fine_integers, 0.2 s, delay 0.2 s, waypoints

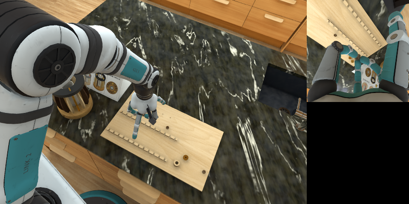R 529 60 214, 0 -1 -100, -10 99 -1, 12, tips 0 -14 132, 100 -32 139, 8 11 133, -8 11 133, -100 -32 139. Base. Camera 205 -214 954, 45 32 -83, 66 -75 7
52876,5994,21364,-1611,31373,-94,1209,0,-1448,13248,9953,-3223,13947,788,1107,13251,-818,1144,13268,-9980,-3221,13911,0,0,0

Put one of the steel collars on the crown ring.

52085,11623,21658,-3998,31185,21,0,0,-1181,13085,9924,-3210,13966,656,948,13195,-709,954,13146,-10159,-3291,13827,-5,-9,0
